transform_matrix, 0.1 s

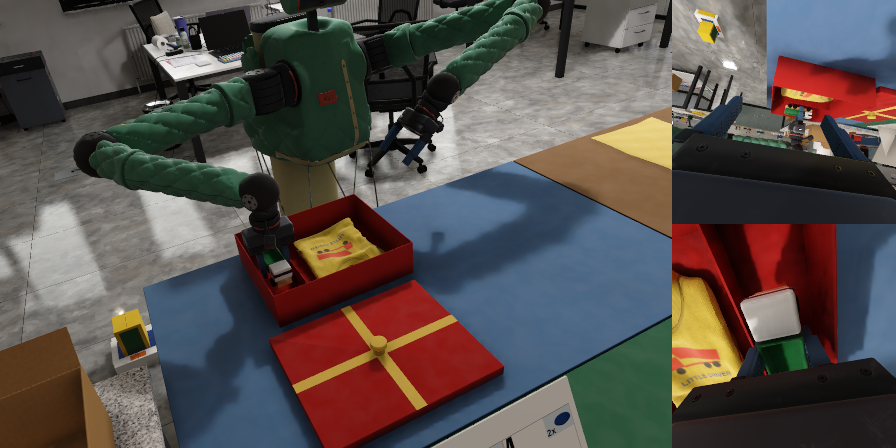R 608 -577 53, 0 0 -100, -21 -98 0, 46. L 575 -141 188, -16 -72 -67, 97 -22 0, 110. Camera 1487 -993 761, -70 48 -53, 62 78 -10
right matrix: 0.977 -0.212 0.000 0.608 -0.212 -0.977 0.003 -0.577 -0.001 -0.003 -1.000 0.053; gripper: 0.046
left matrix: 0.153 0.975 -0.162 0.575 0.653 -0.223 -0.724 -0.141 -0.741 0.005 -0.671 0.188; gripper: 0.110

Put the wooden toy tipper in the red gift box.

right matrix: 0.977 -0.212 0.001 0.608 -0.212 -0.977 0.003 -0.576 0.000 -0.003 -1.000 0.040; gripper: 0.036
left matrix: 0.152 0.975 -0.163 0.575 0.653 -0.223 -0.724 -0.141 -0.742 0.004 -0.670 0.188
